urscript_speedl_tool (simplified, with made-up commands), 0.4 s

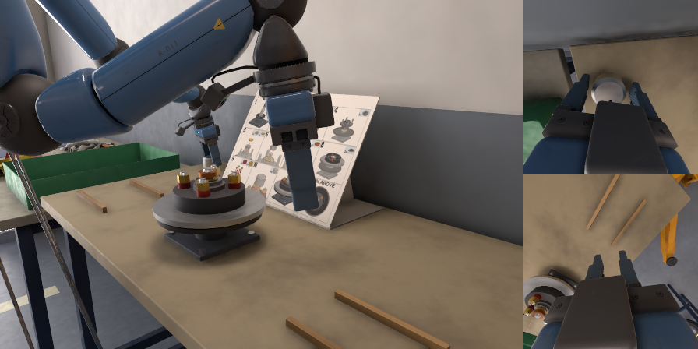R 48 154 470, 16 99 0, -6 1 -100, 31. L -174 319 1361, 18 98 8, 43 0 -90, 75. Base. Camera 341, -1 26 96, 100 2 0

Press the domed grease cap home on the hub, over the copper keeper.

right: speedl(in_tool([0.000, 0.000, 0.000, 0.00, 0.00, 0.00]), a=5)
right: rq_move(170)
left: speedl(in_tool([0.001, 0.000, 0.001, 0.00, 0.00, 0.00]), a=5)
left: rq_move(127)
set_base([0.000, 0.000, 0.000])
